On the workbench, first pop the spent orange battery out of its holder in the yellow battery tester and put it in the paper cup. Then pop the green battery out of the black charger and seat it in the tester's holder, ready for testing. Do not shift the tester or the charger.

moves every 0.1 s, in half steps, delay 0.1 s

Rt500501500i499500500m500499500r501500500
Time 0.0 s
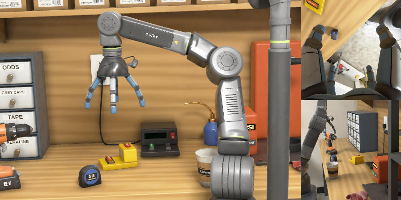C511 R473578634500600500503500400151t500414647i586500647m500586647r414500647e557550621

Rt500504500i494500501m500494501r506500501
Rt500514504i479500506m500479506r521500506
Rt500515504i479500505m500479505r521500505
Rt500515503i479500504m500479504r521500504
Rt500510501i479500502m500479502r521500502
Rt500508500i479500501m500479501r521500501
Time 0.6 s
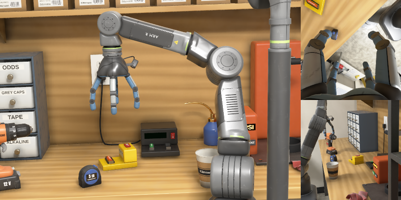C511 R473578634500600500503500400119t500430651i564500652m500564652r436500652e557550621

Rt500508499i479500499m500479499r517500499
Rt500509499i479500498m500479498r512500499
Rt500511497i480500496m500480496r508500497
Rt500512496i480500495m500481496r507500497
Rt500508497i484500495m500483496r506500497
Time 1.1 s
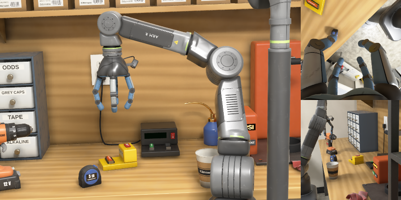C511 R473578634500600500503500400073t500445649i534500651m500534651r459500652e557550621

Ri490500497m500485496r506500497
Rm500486496r505500497
Rm500486496
Rm500487495r502500499
R499508513502500500500m500490496
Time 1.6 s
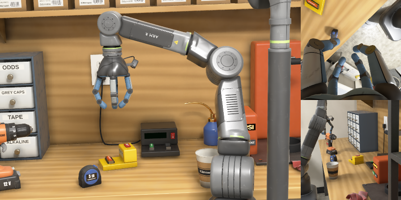C511 R473578634500600500503500400042t500453646i518500646m500511645r468500647e557550621

R494520530505500497500
R490536556511500493500
R484548575514502491500
R480560593518502490500
R479568605520502487500
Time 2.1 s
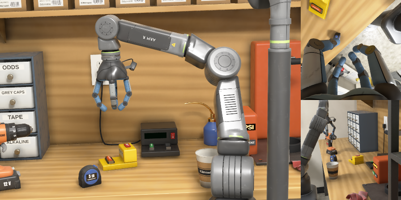C511 R472582641503600504503504400033t500453646i518500646m500501641r469500646e555550623

R476574614522502487500
R475576618524500486500
R477578618524500486500
R478580614522500489500
R480584603518502490500
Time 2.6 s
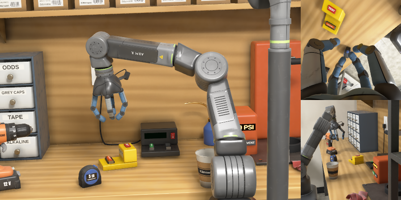C511 R468597665512597519503519402032t500453646i518500646m500501641r469500646e546557632

R482588586515502493500
R487590569511500495500
R491590551509500496500
R492590539
R494588530
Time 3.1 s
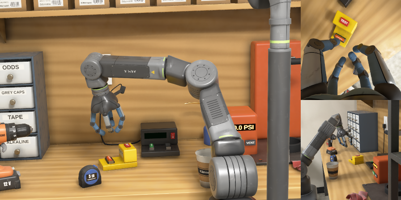C511 R465612679517595527503526404032t500453646i518500646m500501641r469500646e542562637

R496586526
R497580521e499520521
R496568519e498518517
R497554513e499514513
R498536509e500510508
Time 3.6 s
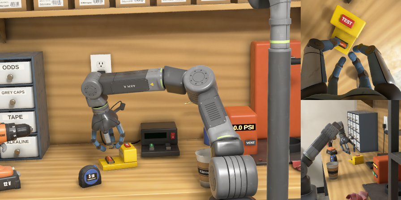C511 R464628685518594528503528404032t500453646i518500646m500501641r469500646e541567642

R499520504
hold
hold
hold
R500502502
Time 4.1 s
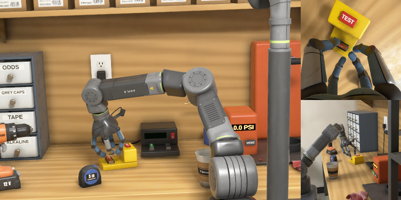C511 R464633686517594528503528404032t500453646i518500646m500501641r469500646e541569643

R495516507
R490530512500502498500
R489538515
R492536512
R496528511
R498522509
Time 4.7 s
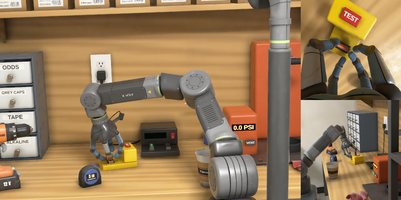C511 R463639688519594527503527404032t500453646i518500646m500501641r469500646e539572645

R497516507
R497512505
R499510504500496500500
R501512504500492500500r498500501
R501510506501484496500r496500502
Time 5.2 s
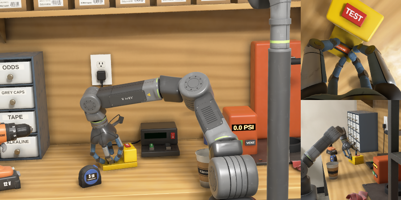C511 R462641689518594528503528404032t500453646i518500646m500500641r471500646e538573646

R501508506502480491500m499502501r493500503
R499506504505482485500m499503502r492501504
R498504502509486477500m498503502r491502504
R497504503510490473500r490502504
R497504503512492471500m497501501r488502504
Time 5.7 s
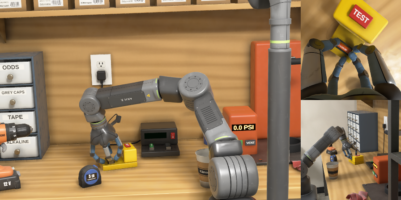C511 R462640690520593532515529406033t500453646i518500646m500502642r471500646e537573646

R496504501514492470500m498499500r486503504
R496504501514492470500m499497498r484502503
R498504500513492468500m501494496r483502503
R496506501514492470500m503494496r482502503
R498506500m502499499r484501503
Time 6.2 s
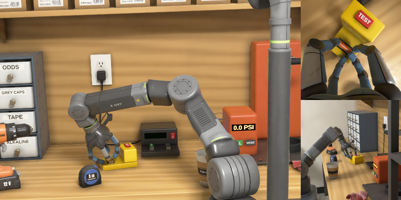C511 R461639690534585541526533409032t500453646i518500646m498501641r469501646e529575644

R500508500507496486500m501502501r486500503
Rr487500503
Rr489499503
Rr491499503
Rr493499503
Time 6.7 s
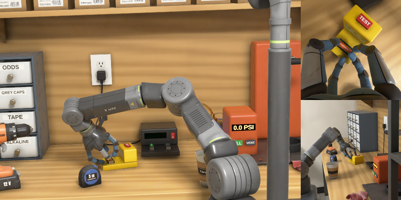C511 R461639690540580546531535412032t500453646i518500646m500500641r469500646e525576642

R502508502r494500503
R505502497500502498500r495502503
R506496490498500500500r495505503
R506490492492498510500r494507503e526480498
R505484497484494522500r495510502
